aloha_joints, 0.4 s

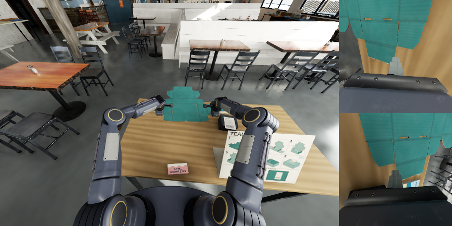R joints 20 61 14 56 -43 39 -82, 714 -349 57, 42 -5 -90, 91 1 42, 0. L joints 5 76 40 55 -84 57 -44, 721 78 60, 43 4 -90, -90 4 -43, 0. Torso joints 508. Base. Head 0 46. Camera 55 -1 743, 69 0 -72, 0 -100 0
[0.081, 1.320, 0.702, 0.957, -1.460, 0.993, -0.771, 0.00, 0.349, 1.060, 0.253, 0.984, -0.757, 0.679, -1.430, 0.00, 0.508, 0.000, 0.000, 0.000, 0.002, 0.801]

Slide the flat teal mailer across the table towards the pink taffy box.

[0.073, 1.358, 0.681, 0.939, -1.473, 0.966, -0.754, 0.00, 0.361, 1.094, 0.248, 0.967, -0.760, 0.657, -1.438, 0.00, 0.508, 0.000, 0.000, 0.000, 0.003, 0.801]
